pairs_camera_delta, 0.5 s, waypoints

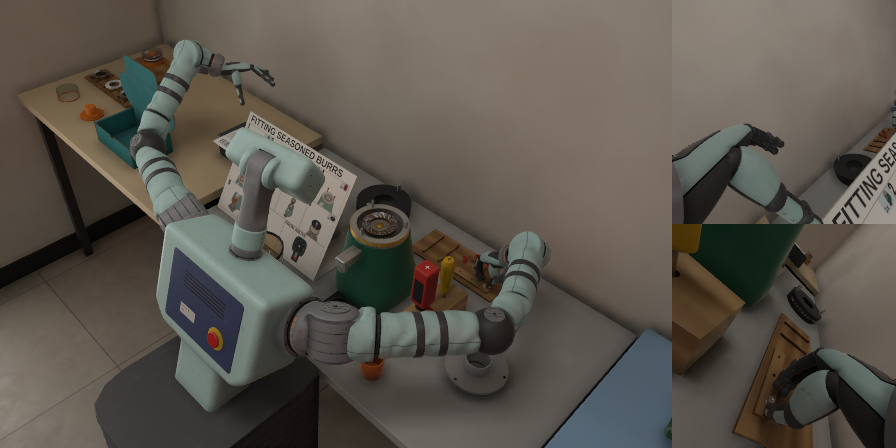R 378 143 1603, 0 76 65, -48 -57 66, 17, tips 13 24 105, 20 54 105, 6 54 105. L -219 -365 1761, 51 82 27, -83 55 -9, 81, tips 13 10 103, 18 -89 104, 3 -89 105. Base. Camera 1193, 1 -76 -66

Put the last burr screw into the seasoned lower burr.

R: position x=-1 y=+8 z=+7 rotation rx=+0.0 ry=+0.0 rz=+0.0 grip=+1 thumb thumb_x=+0 thumb_y=+0 thumb_z=+0 index index_x=+0 index_y=+0 index_z=+0 middle middle_x=+0 middle_y=+0 middle_z=+0 | L: position x=+0 y=+0 z=+0 | base forward=+0 left=+0 turn_left=+0.0
